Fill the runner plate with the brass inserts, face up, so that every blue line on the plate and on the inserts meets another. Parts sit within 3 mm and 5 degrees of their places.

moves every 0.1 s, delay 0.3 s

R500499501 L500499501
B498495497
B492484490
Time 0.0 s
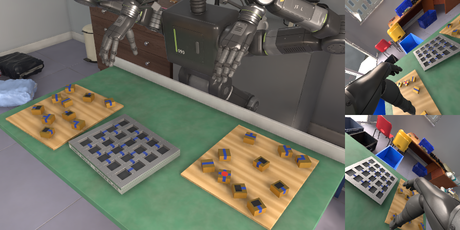C534 R455612505500600500435500424096t515488623i521606624m504606625r487607622l472604602e413575578 L538603463500600500565500576096t515512623i521394624m504394625r487393622l472396602e626586489

B486471482
B482464478
B485468481
B491482490
hold
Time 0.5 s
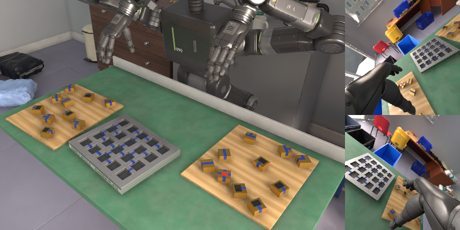C534 R451613512500600501433501425096t515488623i521606624m504606625r487607622l472604602e410576587 L533604468500600501567500575096t515512623i521394624m504394625r487393622l472396602e621585492

L505504490
hold
hold
hold
hold
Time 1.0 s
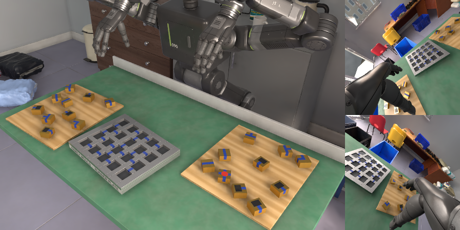C534 R445612524500600500431500428096t515488623i521606624m504606625r487607622l472604602e407575599 L525603478500600500569500572096t515512623i521394624m504394625r487393622l472396602e614587498

hold
hold
hold
hold
hold
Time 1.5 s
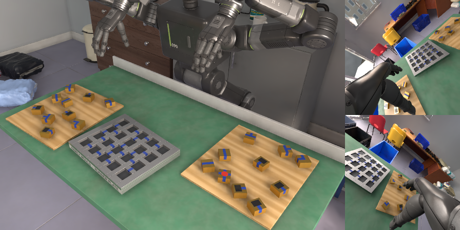C534 R444612525500600500431500428096t515488623i521606624m504606625r487607622l472604602e407575599 L525603478500600500569500572096t515512623i521394624m504394625r487393622l472396602e614586498

Li501500500r500505501
Lm501500500r500528499l501515506
Li502500500m502500500r501560478l505546502
Lr502560452l507564478
Lr504536447l506549454
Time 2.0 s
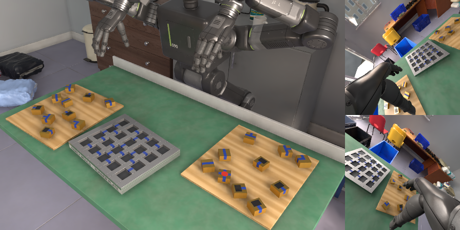C534 R444612524500600500431500428096t515488623i521606624m504606625r487607622l472604602e407575599 L525603478500600500569500572096t515512623i521394624m504394625r487394622l472396602e614586498

Ll503521458
Ll500500478
Ll500499493
Lr500500499l500499497
Ri501500500r500495501 Ll501500497
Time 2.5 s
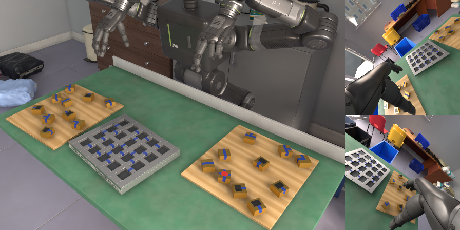C534 R444612524500600500431500428096t515488623i521606624m504606625r487607622l472604602e407575599 L525603478500600500569500572096t515512623i523394624m506394625r490460568l478462565e614586498

Rm501500500r500472499l501485506
Ri502500500m502500500r501440477l505454502
Rr502440452l507436478
Rr504464447l506451454
Rl504479458
Rl501499476
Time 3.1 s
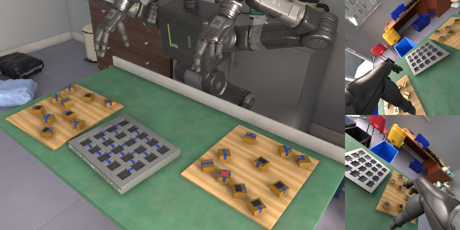C534 R444612524500600500431500428096t515488623i522605624m504606625r487589622l472596606e407575599 L525603478500600500569500572096t515512623i523394624m506394625r490460566l479461560e614586498

hold
Rr500500499
R502501501500500498500l501500498
R505504500500501495500
R509507498500502490500l500500499e498505498
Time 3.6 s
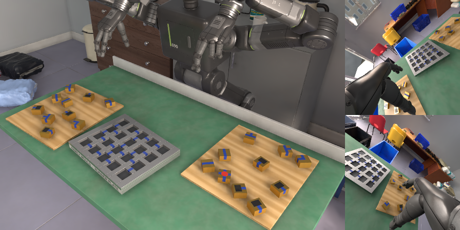C534 R444612524500600500431500428096t515488623i523606624m506606625r490540567l478539561e407575599 L525603478500600500569500572096t515512623i523394624m506394625r490460566l479461559e614586498

R514509497499503485500e498506498
R519511497500504481500e497508498
R524513496500506476500e495513497
R529512495501508471500e494515497
R533510495502511466500e495516496
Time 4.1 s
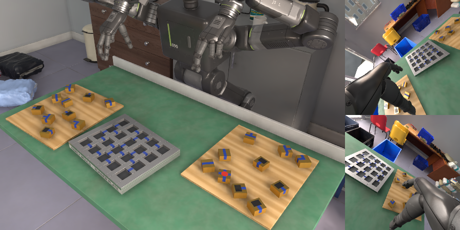C534 R448615523512599500430509429096t515488623i523606624m506606625r490540566l478539560e406577599 L525603478500600500569500572096t515512623i523394624m506394625r490460566l479461559e614586498

R536507494504513462500e493519496
R538502492507516457500e493521497
R537494490509520453500e493523498
R534487487513523450500e493525498
R529479483516526446500e493529498
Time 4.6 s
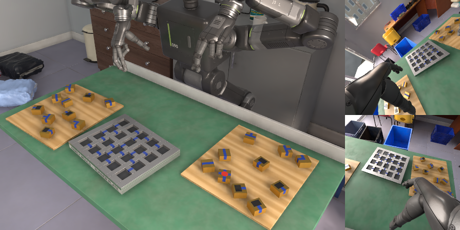C534 R465621520560580497434547442096t515488623i523606624m506606625r490540566l478539560e403585597 L525603478500600500569500572096t515512623i523394624m506394625r490460566l479461559e614586498

R520474479521529444500e493529500
R508469474525531441500e494527502
R494466469529532440500e495526503
R479467465532532438500e495525504
R466471463535532436500e496521505
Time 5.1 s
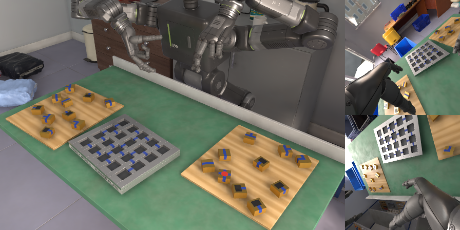C534 R483611511596509472485597480096t515488623i523606624m506606625r490540566l478539560e400597596 L525603478500600500569500572096t515512623i523394624m506394625r490460566l479461559e614586498

R454477463536531437500e496515507
R446483466537531437500e497508508
R440490472535530439500e496502511
R438496479533529440500
R437502487531529441500
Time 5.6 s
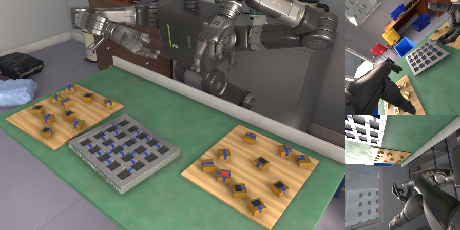C534 R470594491541462417579560512096t515488623i523606624m506606625r490540566l478539560e398607598 L525603478500600500569500572096t515512623i523394624m506394625r490460566l479461559e614586498

R438507494529530441500
R441512503526531443500e498486514
R444518511523531444500e498483517
R447521519521533446500e499481517
R452525525519534449500e499483517
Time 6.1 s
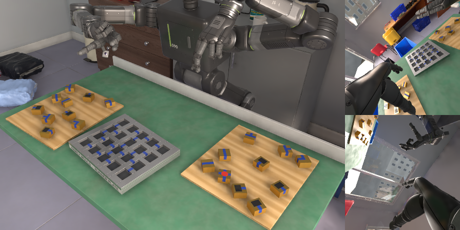C534 R440595480478506403593471478096t515488623i523606624m506606625r490540566l478539560e396605604 L525603478500600500569500572096t515512623i523394624m506394625r490460566l479461559e614586498

R458527532517535452500e500485515
R462529538515536456500e500487516
R466528543514537461500e501485516
R470528548513537466500e501486517
R474526551513535472500e501489517
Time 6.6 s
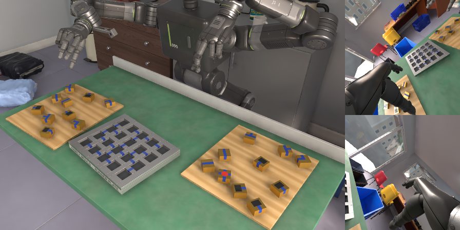C534 R411610490470573439503437423096t515488623i523606624m506606625r490540566l478539560e395597612 L525603478500600500569500572096t515512623i523394624m506394625r490460566l479461559e614586498

R476524552513534478500e500493516
R479521552512531483500e500496516
R480521553512529487500e499499517
R481516551511525491500
R484514548511522494500
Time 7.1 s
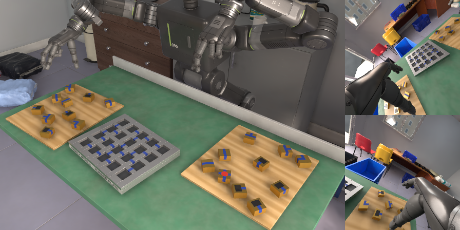C534 R397625514491595470429473435096t515488623i523606624m506606625r490540566l478539560e396592621 L525603478500600500569500572096t515512623i523394624m506394625r490460566l479461559e614586498

R486511544510519496500
R489509539509517497500
R491507533508514498500
R494505527506511499500
R496503520505507499500
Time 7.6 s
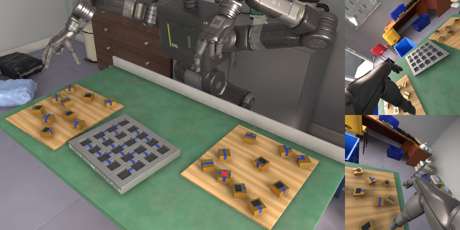C534 R389633537498599488406494466096t515488623i523606624m506606625r490540566l478539560e395593629 L525603478500600500569500572096t515512623i523394624m506394625r490460566l479461559e614586498

R497502514503505499500
hold
R500500503501501500500
hold
hold
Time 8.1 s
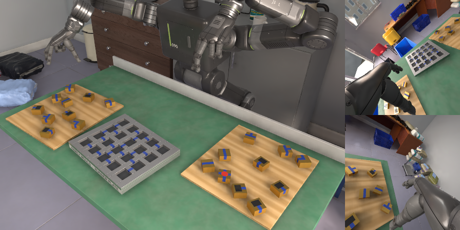C534 R385637552500600499401500486096t515488623i523606624m506606625r490540566l478539560e395594634 L525603478500600500569500572096t515512623i523394624m506394625r490460566l479461559e614586498

hold
hold
hold
R500498501
hold
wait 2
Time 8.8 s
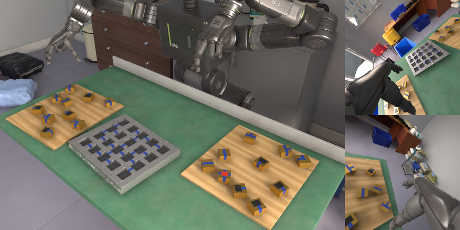C534 R385637552500600500401500487096t515488623i523606624m506606625r490540566l478539560e395594634 L525603478500600500569500572096t515512623i523394624m506394625r490460566l479461559e614586498

R500501502t500505501i501492501m500495500 L509499497500502500500t500495501i501508501m500505500
R500504502t500510501i501486501m500489500 L521499492500504500500t500490501i501514501m500511500
R501509501t500511501i500486501m500488500 L538500485500507500500t500489501i500514501m500512500
R501511501t500513500i500488500m500488500 L549501479500510500500t500487500i500512500m500512500
R501511501t500512500i500488500m500488500 L547503480500511500500t500488500i500512500m500512500e475576472
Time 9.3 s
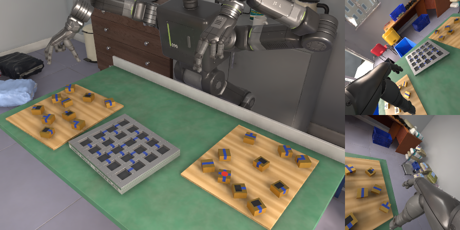C534 R385637553500600500401500487096t515490624i524601625m506604625r490540566l478539560e395594634 L527603477500600500570500571096t515510624i524399625m506396625r490460566l479461559e615588497

R500509501t500513500i500489500m500488500 L538505484500509499500t500487500i500511500m500512500e486544490
R500508501t500507500i500496500m500488500 L532505488500508498500t500493500i500504500m500512500e504521506
R500507502t500505500i500496500m500495500 L532504489499508498500t500495500i500504500m500505500e513512513
R500507502t500504500m500496500 L533507488499508499500t500496500m500504500e514511515
R500508501t500504500 L535511487500509499500t500496500e515512517
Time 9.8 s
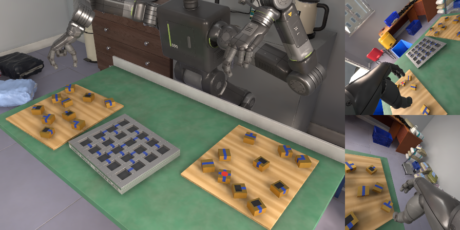C534 R385643552500600500401500487058t515509624i524581626m506584625r490540566l478539560e395596634 L547605468499600501580501560058t515491624i524419626m506416625r490460566l479461559e608621486

R500509501t500505500i500498500m500496500r500500499 L537513485500510499500t500495500i500502500m500504500r500500499e515512518
R500511501t499500500i500499500m500499500r500501500 L539519484500511499500t500499500i500500499m500501500e515513520
R500512501t500501500i500500499 L544528482500514500500i500500499e514517522
R499514501i500501500 L547540481500516500500i500499500e515519526
R500516501i500501500 L543550482499517500500e518515531
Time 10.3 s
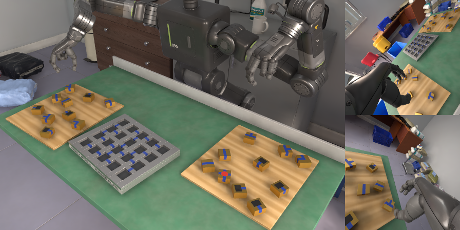C534 R385647553500600500401500487048t515515624i524578626m506578625r490540566l478539560e395598634 L565610461500600500589500546047t515485624i524422626m506423625r490460566l479461559e614628494

R500516501r500499500 L536557486499517499500e520508534
R500515501 L528562490499517499500r500500501e521500535
R499516501 L519563493499515499500e517498530
R499515501 L512560496499513500500e510501520
R499512501 L506553498499511500500e504506513
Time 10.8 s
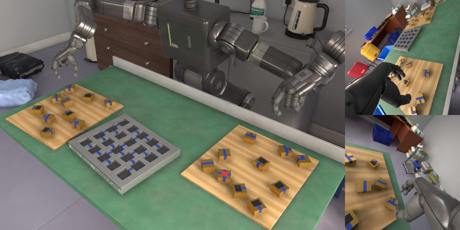C534 R385655553500600500401500487048t515516624i524579625m506578625r490540566l478539560e394600634 L586634452499600501598500520048t515485624i524421625m506422625r490460566l479461559e623635508

R500508501 L502538499499507500500e501506506
R499505501 L500523500499504500500
L500509501
hold
hold
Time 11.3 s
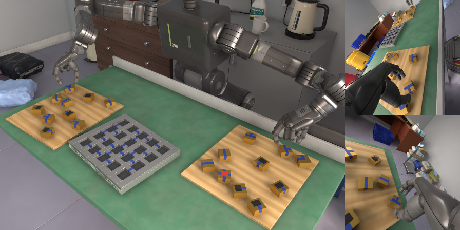C534 R385660553500600500401500487048t515516624i524579625m506578625r490540566l478539560e394603634 L591659450500600500600500502048t515485624i524421625m506422625r490460566l479461559e628636517

hold
R500500500
hold
L498497501
L498497502
hold
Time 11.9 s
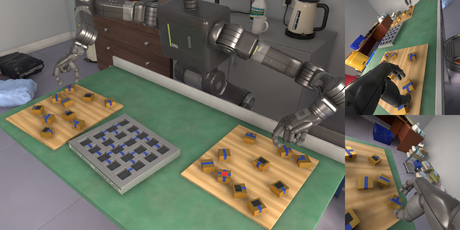C534 R385661553500600500401500487048t515516624i524579625m506578625r490540566l478539560e394604634 L591662450499600500600501501048t515485624i524421625m506422625r490460566l479461559e628637518

hold
hold
R499504501 L499504499
R499508500 L498508497
R499511501 L498511497
R499511500 L498510499
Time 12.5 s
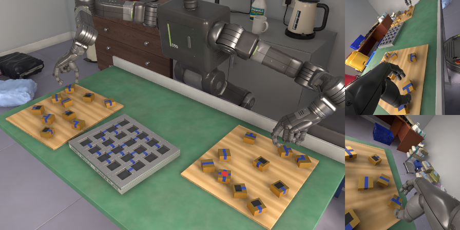C534 R385661553500600500401500487048t515516624i524579625m506578625r490540566l478539560e394604633 L590661451499600500600501501048t515485624i524421625m506422625r490460566l479461559e628637518

R499510501 L499509501
R500508501e500500498 L499506501
R500506501 L500504501
R500503500 L500503501
hold
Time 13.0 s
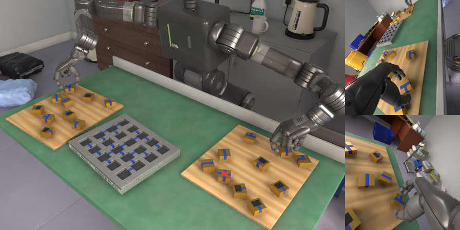C534 R385666553500600500401500487048t515516624i524579625m506578625r490540566l478539560e393606633 L590666449500600500600500501048t515485624i524421625m506422625r490460566l479461559e627638518

R499500501
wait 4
R499500501
hold
hold
Rt500505500i500494500m501494500 Lt500494500i500506500m500506500
R500500501t500511500i500489500m501489500 Lt500489500i500511500m500511500
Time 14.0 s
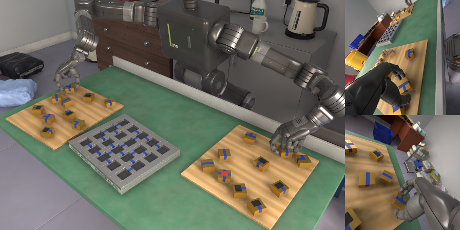C534 R385668553500600500401500487048t515516624i524579625m506578625r490540566l478539560e393606633 L590668449499600500600501501048t515485624i524421625m506422625r490460566l479461559e627638519

Rt500509499i500496500m500496499r500501499l501500499 Lt500490499i500504500m500504499r500500499
Rt499500500i500499500m500499500r500501500l501500500 Lt499500500i500501500m500501500
R499500501t500503499i500497499m500497499 Lt500497499i500503499m500503499
Rt502518496i499488498m500488497r500500498l500501499 L499499501t501482496i499512498m500511497r500500498l500500498
Rt503533489i498481495m499482494r500500497l500500497 Lt503467489i498519495m500518494r500500497
Rt504539484i497480494m499481492 Lt504461485i497520494m500519492l501500497
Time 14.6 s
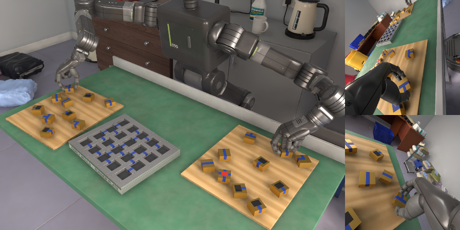C534 R385668553500600500401500487034t515522624i524572626m506572625r490540566l479539559e393606633 L590668449499600500600501501034t515478624i524428626m506428625r490460566l479461559e627638519

Rr500500497l501500497 Lr500500497
Rt504539484i498480494m499481492r500500497 Lt504461484i498520494m499519492r500500497l501499498
R499500501t504537485i498481494l501501498 Lt504463485i498519494m498519493l500500498
Rt504533488i498482495m499483494r500500497l500501498 Lt504467488i498518495m499517494r500500497l500500498
Rt503528491i498485496m499485495l500500498 Lt503471490i498515496m499515495l500500498
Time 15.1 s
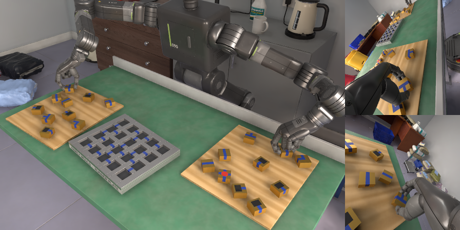C534 R385668553500600500401500487030t515524624i523569625m507569625r490540562l479539556e393606633 L590668450499600500600501501030t515476624i523431625m507431625r490460562l479461556e627638519

R499499501t502524493i499488497m499488496r500501497l500500498 L499498500t503475492i499513496m500513495r500499497l500499498
R500494501t502520495i499489498m499489497r500501497l500501498 L499493500500499499500t502478494i499512497m499512496l500499498
R500485500500498500500t501517496i499491498m500491497 L499486501t502481495i499510498m500510497l500499498
R505477493499492501500t501516496i499492498m500492497r500501498 L490478500500498500500t501483496i499509498m500509497r499499498
R514474481499483500500t501515496i499493498l500501499 L473472499500496500500t501483496i499508498l500499499
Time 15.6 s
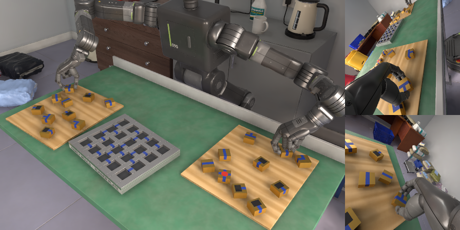C534 R385668553500600500401500487031t515524624i524569625m506569625r490541558l479540553e393606633 L590668449500600500600500501030t515476624i524431625m506431625r491459558l479460553e627638519

R523477471500476500500r499501499 L456474498500493500500r499499499e498489488
R526484465500472500500t502521495i499490498m499490497r499501499 L445482497500491500500t502480495i499510498m499510497r500498499
R527490465500471500500t503528491i499487496m499487495e500493483 L441490498500491500500t502477493i499511497m499511496
R526495466500471500500t503531490i499485496m499485495e500495483 L440493497500490501500t503475493m499512496
R525495468499471500500t503530490e501496483 L440494497500490501500t503476493
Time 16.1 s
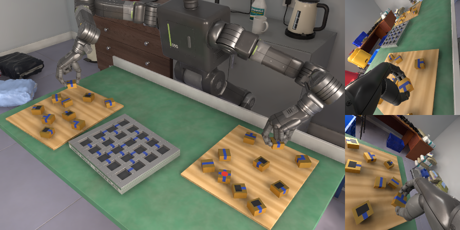C534 R392658544500600500407500463031t515523624i523569625m506569625r490542556l478542551e394603631 L578658449500600500600500508031t515477624i524431625m507431625r490458556l478458551e627636515

R524496469499472500500t503529491i498486496m500486495 L440496497499489501500
R524497470499472500500t502527491i498487496m500487495 L441497498499489500500
R524498470500472499500t502524493i498489497m500489496 L441498498499489501500
R524498470500471499500t502521494i499490497m499490496 L440498497500489501500
R523498471499471500500t501519495i499491498m499491497e503500478 L440498497500489501500
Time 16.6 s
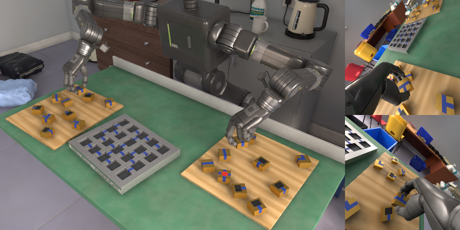C534 R404656527499600500437500423030t515523624i524569625m506569625r490543556l478542551e394600622 L548656446501600500597499525030t515477624i524431625m506431625r490457556l478458551e623628505

R523498471499471500500t501518496i499492498e503500479 L440498497499488500500
R523498471499472500500e504502476 L441498498499488500500
R524498470499472499500m500491497e505507472 L440498498499489501500
R524498470499472500500e507508469 L441497497499489501500
R525498469499471500500e509509467 L440497496499489501500
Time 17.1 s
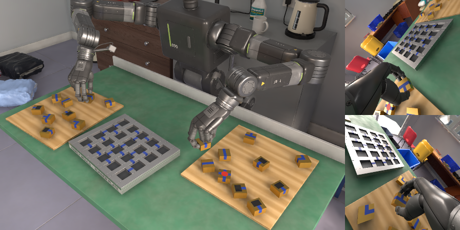C534 R415656513499600501477500403031t515523624i524569625m506569625r490543556l478542551e395601612 L521656444501600501591499542030t516477624i524431625m506431625r490457556l478458551e612613489

R525498470500471500500 L441498497499489501500
R526498468500471500500 L440498497499490501500
R526498467500472500500 L441497497499490500500
R527498467499473500500 L444497497499491500500
R527499468499474500500 L447498497499492500500
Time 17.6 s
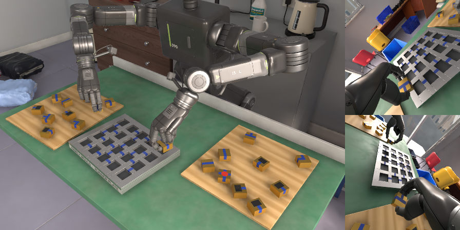C534 R429656495500600501531501405031t515523625i524569625m507569625r490543556l478542551e399605595 L488656442500600501580500559030t516477624i524431625m506431625r490457556l478458551e587596475

R522501474499480500500 L459501498499494501500
R515504483499486500500 L473503499499496501500
R508504492499492500500 L487504500
R503502498 L496500501499499500500t501476493m500511496
hold
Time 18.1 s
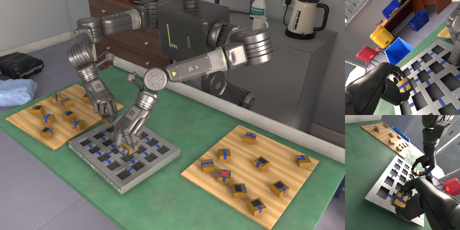C534 R441657480500600501565500424031t515523625i524569625m507569625r490543556l478542551e412612574 L464657441500600501572499569030t516477624i524431625m506431625r490457556l478458551e558588470

hold
L500498501
hold
R500498502
R500500502e501497499 L500500501
R501504502 L501505500
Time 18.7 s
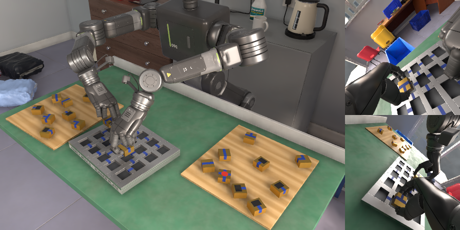C534 R443659478500600500571500429031t515523625i524569625m507569625r490543556l478542551e415614570 L461658441500600500571500570030t515477624i524431625m506431625r490457556l478458551e554588470

R501506501500501500500 L501509500
R501507501 L501509500
R500505501 L500506501
R500505502 L500505502
R500505502 L500505502
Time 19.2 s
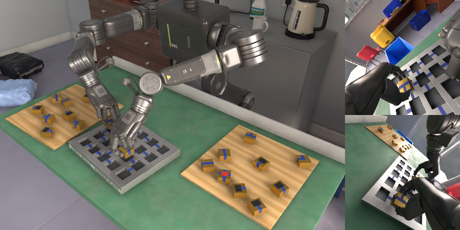C534 R443661478500600500570500429031t515523625i524569625m507569625r490543556l478542551e415614570 L461661440500600500571500570030t515477624i524431625m506431625r490457556l478458551e554589470

R500506502 L500505502
R500505502 L500504501
hold
hold
R500500501t502514497i499494499m499493498 L500500501t501482495i499508498m499509497
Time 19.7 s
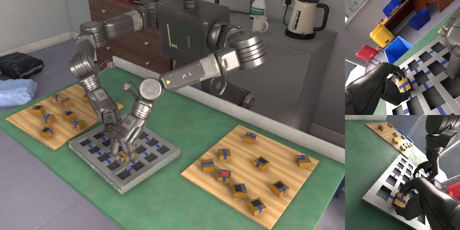C534 R443664478500600500570500429031t514523624i524569625m507569625r490543556l478542551e415616570 L461664440500600500571500570030t515477624i524431625m506431625r490457556l478458551e553591470

Rt501505499i500498499m500497499 Lt500494499i499503499m500503499
Rt500499500i500501500m500501500 Lt500501500i500499500m500499500
Ri500501500m500501500 Lt500501500i500499500
Rt500498500i500502500m500502500 Lt500502500i500498500m500498500
Rt500497500i500502500m500503500 Lt500502500i500497500m500497500
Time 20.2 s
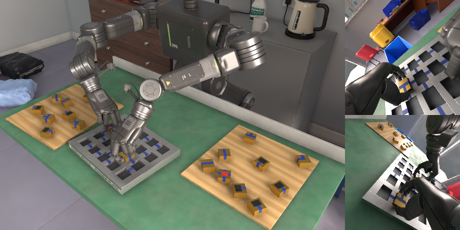C534 R443665478500600500570500429032t515523624i524570625m506569626r490543556l478542551e415617570 L461665440500600500571500570031t515478624i524431625m506431625r490457556l478458551e553591470

Rt500497500i500503500m500503500 Lt500502500m500497500
Rt500496500i500502500m500503500 Lt500502500i500497500m500497500
Ri500501500 Lt500502500
Rt500497500m500502500 Lt500502500
R500499502 Lt500502500
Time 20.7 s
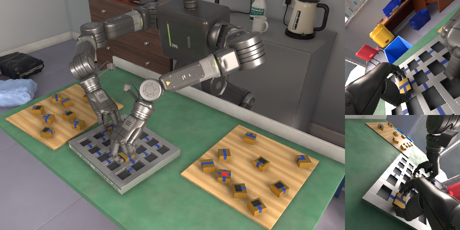C534 R443665478500600500570500429038t514520624i524573625m506573625r490543556l478542551e415617570 L461665440500600500571500570037t515480624i524428625m506428625r490457556l478458551e553591470

L500499502t500502500
R500497501 L500497502i501499500
R500490501500501500500t501505500i500498500m500498500r500498510l501497508 L500490502t501500500i500499500r500503510l501503508
R500482503500505500500t501513498i499494499m500495499r500498508l501498506 L503480501500498500500t501492499i499503499m500503499r500503509
R498476510500513501500t502519496i499491498m500491497r500499503l501499503 L518470500500492501500t501484497i498507499m500507498r500501505l500501504
R497476517500522501500t500498500i500502500m500501500r500500502l500500502 L535466500500485500500t500499500i500500501m500500501r500500503l500500503
R495480524499528500500r500500502e478470530 L550472499500480500500t499505501i500498501m500497501
